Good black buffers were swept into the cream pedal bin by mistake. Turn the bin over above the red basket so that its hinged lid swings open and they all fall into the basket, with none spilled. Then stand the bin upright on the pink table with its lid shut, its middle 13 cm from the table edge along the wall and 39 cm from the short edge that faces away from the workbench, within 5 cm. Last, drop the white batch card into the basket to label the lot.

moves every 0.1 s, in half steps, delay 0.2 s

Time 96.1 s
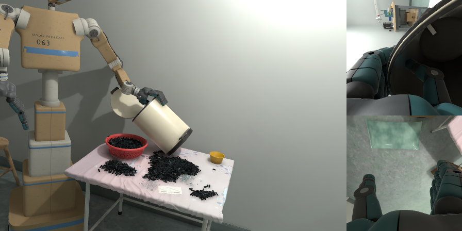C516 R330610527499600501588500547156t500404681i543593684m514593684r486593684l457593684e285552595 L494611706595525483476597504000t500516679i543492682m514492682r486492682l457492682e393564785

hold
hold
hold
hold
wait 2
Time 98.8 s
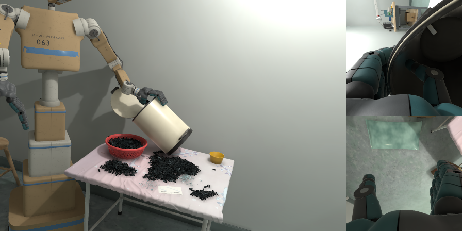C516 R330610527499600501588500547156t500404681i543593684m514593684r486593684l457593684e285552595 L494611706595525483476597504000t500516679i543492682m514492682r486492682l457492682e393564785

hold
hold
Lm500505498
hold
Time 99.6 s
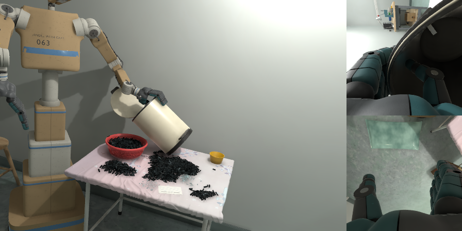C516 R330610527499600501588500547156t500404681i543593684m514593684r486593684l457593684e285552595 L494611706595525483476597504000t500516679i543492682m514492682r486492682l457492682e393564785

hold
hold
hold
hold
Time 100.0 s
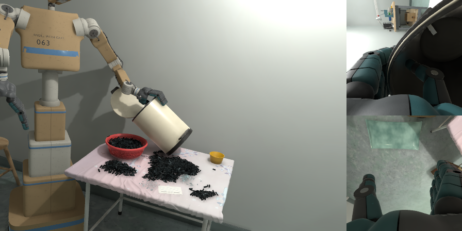C516 R330610527499600501588500547156t500404681i543593684m514593684r486593684l457593684e285552595 L494611706595525483476597504000t500516679i543492682m514492682r486492682l457492682e393564785

hold
hold
hold
L523486493501492507500
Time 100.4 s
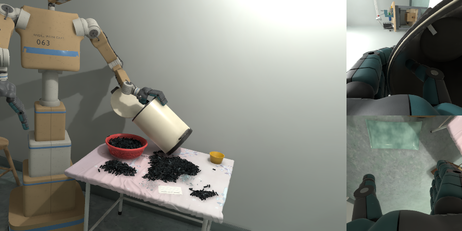C516 R330610527499600501588500547156t500404681i543593684m514593684r486593684l457593684e285552595 L494611706595525483476597504000t500516679i543492682m514492682r486492682l457492682e393564785

L549480485502484519500
L562480480505486527500
L560482484505490531500r500509495
L564484490504494533500
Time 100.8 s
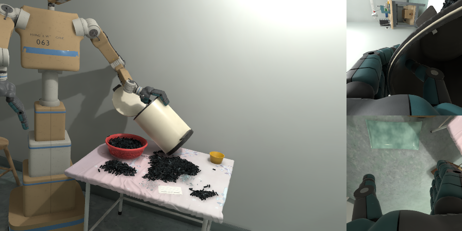C516 R330610527499600501588500547156t500404681i543593684m514593684r486593684l457593684e285552595 L500610705594531488469595503000t500516679i543492682m514492682r486492682l457492682e400562782

L566488496504500533500
L563490497503510530500
L553492496503518528500
L539494496503522526500
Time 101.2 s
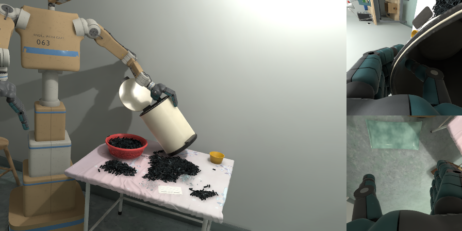C516 R330610527499600501588500547156t500404681i543593684m514593684r486593684l457593684e285552595 L515608702584554494446584504000t500515679i543492682m514492682r486492682l457492682e421548776

L528496493506524525500
L520498490507526523500
L518500486508526521500
L516502481507528519500t500481492m500506498r500511495
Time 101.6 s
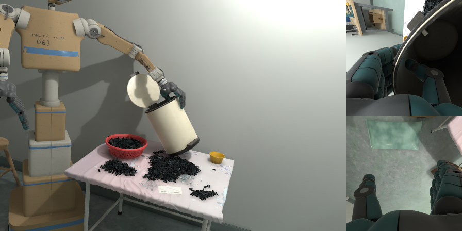C516 R331610527499600501588500547156t500404681i543593684m514593684r486593684l457593684e285553595 L525609700570570484432571515000t500515679i543491682m514491682r486491682l457491682e431534773

L515502476508530517500
L516500475508532515500
L515498474510532516500
L510498474511530514500
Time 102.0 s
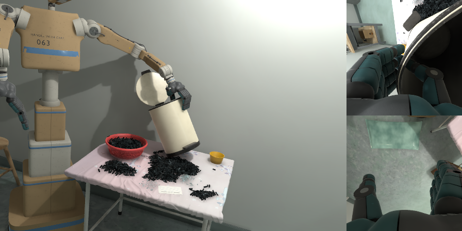C516 R330610527499600501588500547156t500404681i543593684m514593684r486593684l457593684e285553595 L531609695555580475427560533000t500515679i543491682m514491682r486491682l457491682e435534767

L504496473512532512500
L495496473513532510500
L489496471513530510500
L483498470513530510500
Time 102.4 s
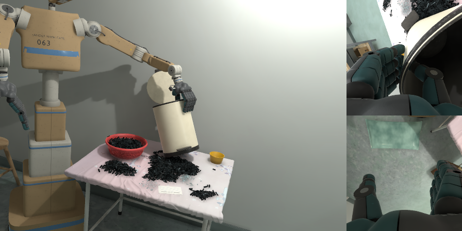C516 R331610527499600501588500547156t500404681i543593684m514593684r486593684l457593684e284553595 L535611688538587470431549553000t500515679i543492682m514491682r486492682l457492682e440538754

L480498471513530510500t500480490i500508497m500506498r500512494l500508497
L478496472515530511500
L477496474515530509500
L474496475514530509500
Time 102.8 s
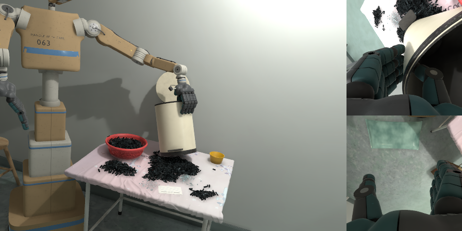C516 R330610527499600501588500547156t500404681i543593684m514593684r486593684l457593684e284553595 L533612681524593470441538572000t500515680i543492682m514492682r486492682l457492682e443540740

L472494476514532507500
L470494479517530506500
L469492481518530504500
L468490483518530504500
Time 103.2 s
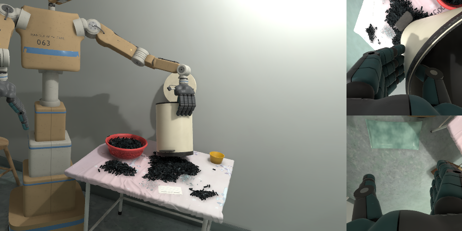C516 R331610527499600501588500547156t500404681i543593684m514593684r486593684l457593684e284553595 L528613674510596476458526587000t500515680i543492682m514492682r486492682l457492682e445539725

L467490487520528505500
L464488488521526503500
L463488489523526502500
L462484491524526500500
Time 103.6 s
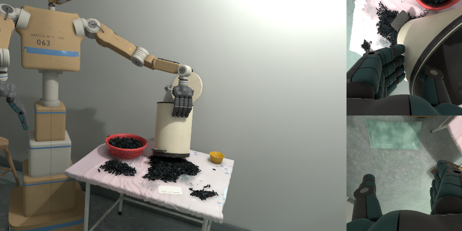C516 R331610527499600501588500547156t500404681i543593684m514593684r486593684l457593684e284553595 L524615670503599486475515596000t500516680i543492682m514492682r486492682l457492682e445538713

L466482493524524500500
L477480498516514499500
Lt500477489m500505499r500511495
Lt500477488m500507497r500507497
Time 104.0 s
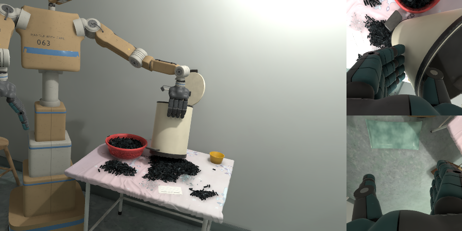C516 R331610527499600501588500547156t500404681i543593684m514593684r486593684l457593684e284553595 L517615667499600504496496600000t500517680i543492682m514492682r486492682l457492682e444539706

hold
hold
hold
hold
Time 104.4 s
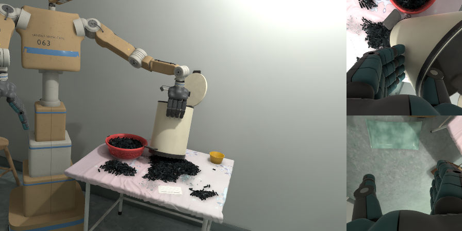C516 R331610527499600501588500547156t500404681i543593684m514593684r486593684l457593684e284553595 L516615667499600506498494600000t500517680i543492682m514492682r486492682l457492682e444540705

hold
hold
hold
hold
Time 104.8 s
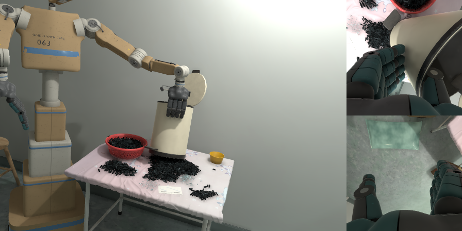C516 R331610527499600501588500547156t500404681i543593684m514593684r486593684l457593684e284553595 L516615667499600506498494600000t500517680i543492682m514492682r486492682l457492682e444540705

hold
hold
hold
hold
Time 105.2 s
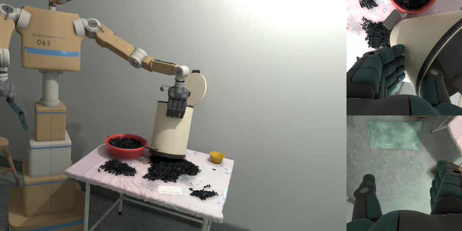C516 R331610527499600501588500547156t500404681i543593684m514593684r486593684l457593684e284553595 L516615667499600506498494600000t500517680i543492682m514492682r486492682l457492682e444540705

hold
hold
hold
hold
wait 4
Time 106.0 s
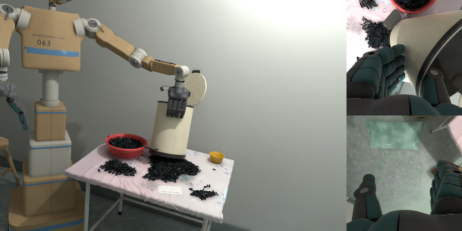C516 R331610527499600501588500547156t500404681i543593684m514593684r486593684l457593684e284553595 L516615667499600506498494600000t500517680i543492682m514492682r486492682l457492682e444540705

hold
L489480504
hold
hold
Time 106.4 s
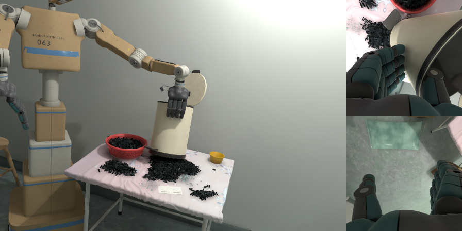C516 R331610527499600501588500547156t500404681i543593684m514593684r486593684l457593684e284553595 L516615667499600506498494600000t500517680i543492682m514492682r486492682l457492682e444540705

hold
hold
hold
hold
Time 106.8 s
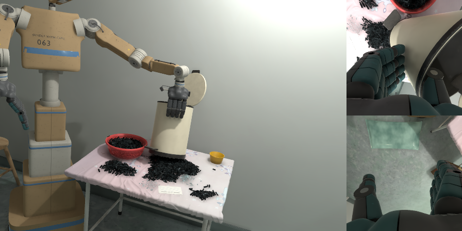C516 R331610527499600501588500547156t500404681i543593684m514593684r486593684l457593684e284553595 L516615667499600506498494600000t500517680i543492682m514492682r486492682l457492682e443540706

hold
hold
hold
hold
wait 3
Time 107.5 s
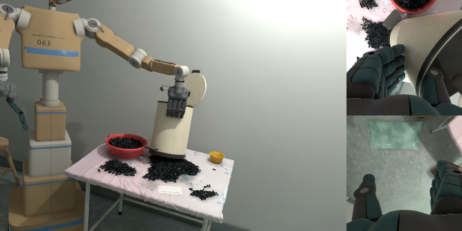C516 R331610527499600501588500547156t500404681i543593684m514593684r486593684l457593684e284553595 L516615667499600506498494600000t500517680i543492682m514492682r486492682l457492682e443540706

hold
hold
hold
hold
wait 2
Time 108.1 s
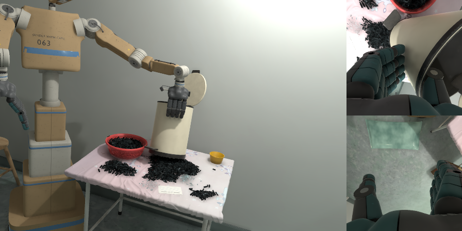C516 R331610527499600501588500547156t500404681i543593684m514593684r486593684l457593684e284553595 L516615667499600506498494600000t500517680i543492682m514492682r486492682l457492682e443540706

hold
hold
L481480498513504495500
L471478491526508492500
L467474485530510492500
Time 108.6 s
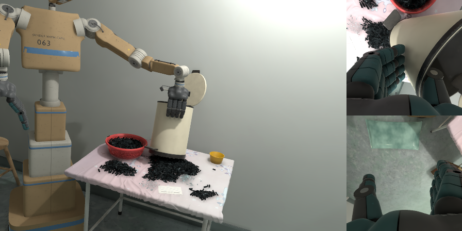C516 R331610527499600501588500547156t500404681i543593684m514593684r486593684l457593684e284553595 L516615667499600506498494600000t500517680i543492682m514492682r486492682l457492682e443540706

L471458486528510493500
L478446490524512496500
L486438496519514498500
L490438502521512499500
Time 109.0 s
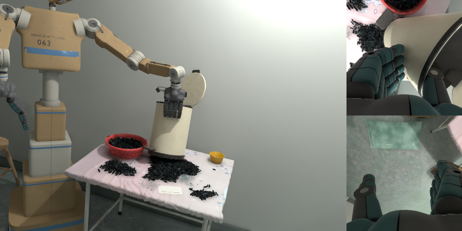C516 R331610527499600501588500547156t500404681i543593684m514593684r486593684l457593684e284553595 L511614665503597522504478597002t500517681i543490683m514490683r486490683l457490683e440544700

L491440509523512498500
L494448513526518497500
L501456516527524495500
L508470526527526495500
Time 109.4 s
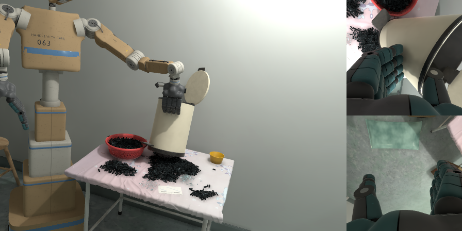C516 R331610527499600501588500547156t500404681i543593684m514593684r486593684l457593684e284554596 L510607663505596528515472595004t500517680i543487684m514487684r486487684l457487684e441543698

L514484540527530490500
L514492551527532489500
L507492552528532487500
L495494553528530482500
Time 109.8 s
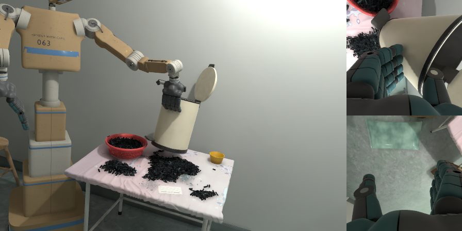C516 R331610527499600501588500547156t500404681i543593684m514593684r486593684l457593684e284554595 L513604668513593535534463586004t500517680i543487684m514487684r486487684l457487684e440544701

L484498554526528481500
L476500557524526482500
L467498557521524483500
L459498554519518482500
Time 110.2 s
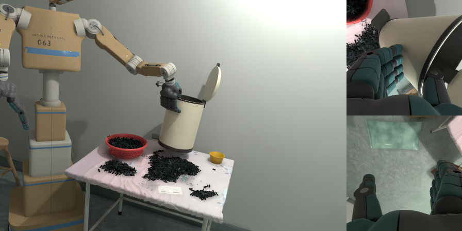C516 R331610527499600501588500547156t500404681i543593684m514593684r486593684l457593684e284554595 L514608679528588538552453571004t500517680i543487684m514487684r486487684l457487684e438553716

L456494552519514482500
L456490552518512484500
L457486555518510484500
L457484555517508483500
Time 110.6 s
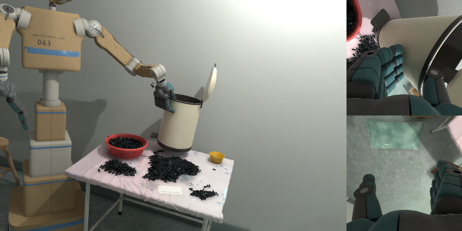C516 R331610527499600501588500547156t500404681i543593684m514593684r486593684l457593684e284553595 L505612690537586536561449560005t500517680i543486684m514486684r486486684l457487684e433558736

L454488551515510483500
L449494547515512483500
L449498542514512484500
L452498537515512483500
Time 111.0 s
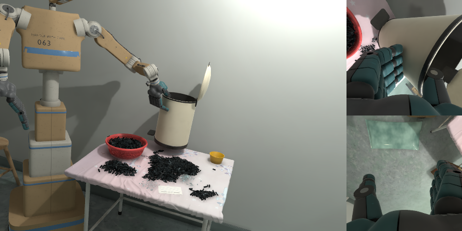C516 R331610527499600501588500547156t500404681i543593684m514593684r486593684l457593684e284553595 L497612700541585534565447555005t500517680i543486684m514486684r486486684l457486684e430555753

L451504530513514482500
L450512517512516484500
L453516502511516485500
L467512496509514485500
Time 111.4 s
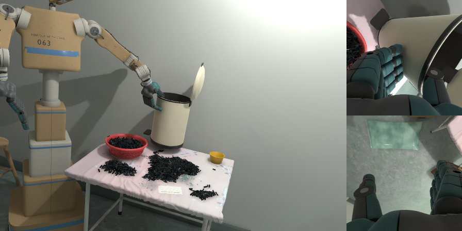C516 R331610527499600501588500547156t500404681i543593684m514593684r486593684l457593684e284553595 L485616708546584530569445547005t500517680i543486684m514486684r486486684l457486684e425553766

L480510495509512485500
L480512495509508486500
L478516496506506492500
L489502499503504495500
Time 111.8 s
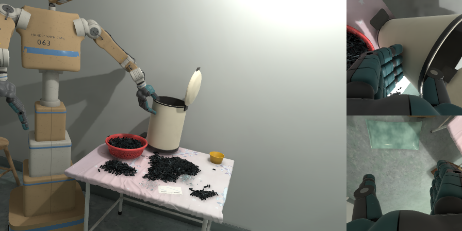C516 R330610527499600501588500547156t500404681i543593684m514593684r486593684l457593684e284553595 L479622708547585526574447541005t500517680i543486684m514485684r486485684l457486684e418558769

L496498505499502502500
L502498505498502508500
L505496504496500514500
L503496504498500508500
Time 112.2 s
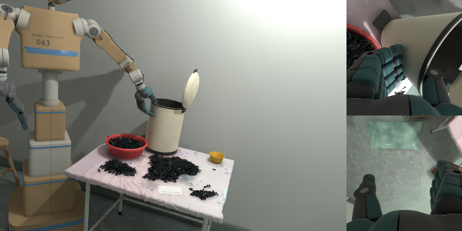C516 R330610527499600501588500547156t500404681i543593684m514593684r486593684l457593684e284553595 L476626707543588521578452540003t500516680i543487684m514487684r486487684l457487684e417558770

hold
hold
L498496504
hold
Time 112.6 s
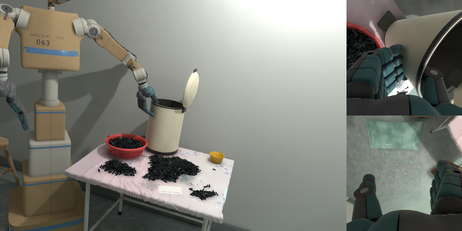C516 R330610527499600501588500547156t500404681i543593684m514593684r486593684l457593684e285552595 L476626707537591518581459541002t500515679i543487684m514487684r486487684l457487684e421553771

hold
hold
hold
hold
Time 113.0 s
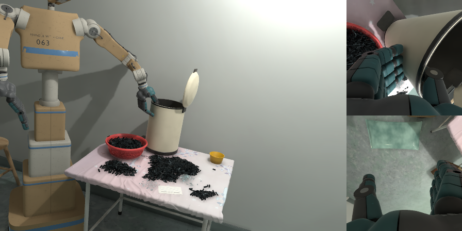C516 R330610527499600501588500547156t500404681i543593684m514593684r486593684l457593684e285552595 L476626707537591518581459541002t500515679i543487684m514487684r486487684l457487684e421553771

hold
hold
hold
hold
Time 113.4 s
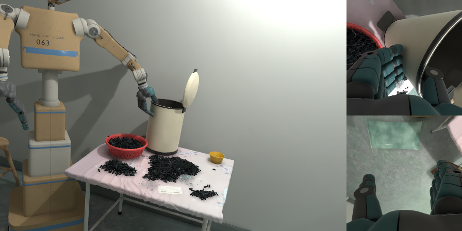C516 R330610527499600501588500547156t500404681i543593684m514593684r486593684l457593684e285552595 L476626707537591518581459541002t500515679i543487684m514487684r486487684l457487684e421553771

hold
hold
hold
hold
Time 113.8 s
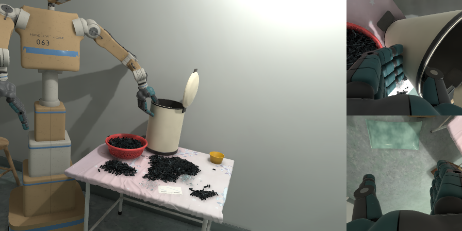C516 R330610527499600501588500547156t500404681i543593684m514593684r486593684l457593684e285552595 L476626707537591518581459541002t500515679i543487684m514487684r486487684l457487684e421553771

Lt500480491i500512496l500511496
L500504504t500490496i500506498m500506498r500506498l500506498
L500500504t500501500i500499500m500499500r500499500l500499500
L501496507
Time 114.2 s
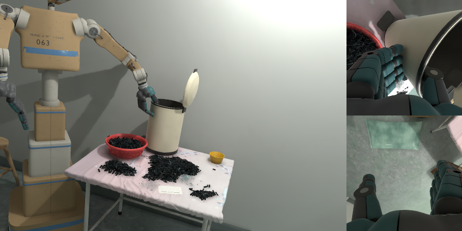C516 R330610527499600501588500547156t500404681i543593684m514593684r486593684l457593684e285552595 L476626707537591518581459541002t500515679i543487684m514487684r486487684l457487684e421553771

Lt500501500i500498500m500498500r500498500l500498500
L498498504t500502500i500499500m500498500r500499500l500499500
L498500504502500501500t500503499i500498499m500498499r500498499l500498499
Lt500510500i500492499m500491499r500491499l500492499
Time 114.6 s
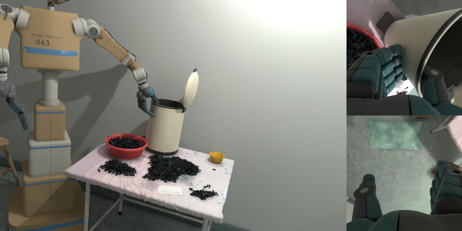C516 R330610527499600501588500547156t500404681i543593684m514593684r486593684l457593684e285552595 L477626707538591518581458541006t500517679i543485684m514485684r486485684l457485684e421553771

Lt500516500i500487499m500485498r500485498l500487499
Lt500514501m500483498r500484498
Li500493500m500486499r500492500l500493500
hold
